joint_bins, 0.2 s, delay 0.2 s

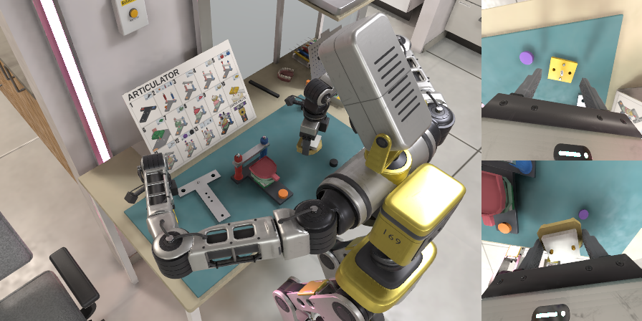R joints 92 40 -94 125 -91 87 60, 334 -116 119, -1 0 -100, 42 -91 0, 71. L joints 80 60 -89 88 85 -81 98, 472 350 57, 0 0 -100, 93 -36 0, 74. Torso joints 387. Base. Camera -203 657 1138, 48 -43 -77, -67 -74 -1

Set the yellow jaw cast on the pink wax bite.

135 106 129 108 136 129 148 143 129 128 128 128 128 127 128 173 127 128 128 128
